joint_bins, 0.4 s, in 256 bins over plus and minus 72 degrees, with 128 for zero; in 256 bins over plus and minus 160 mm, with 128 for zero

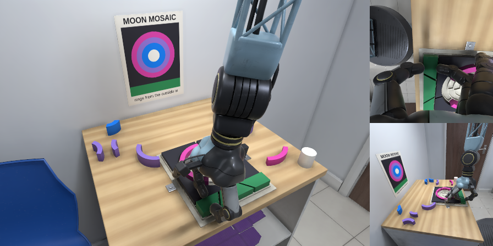R joints 9 38 12 140 23 2 -33, 467 59 31, 1 15 -99, 98 17 4, 26, tips 0 -28 158, 30 108 169, 0 21 160, -30 108 170. Torso joints 530. Base. Camera 161 209 470, 80 -25 -55, -30 -95 -1

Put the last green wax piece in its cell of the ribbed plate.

128 126 128 128 128 129 128 53 128 125 128 128 128 128 128 132 128 128 128 128 128 128 128 128
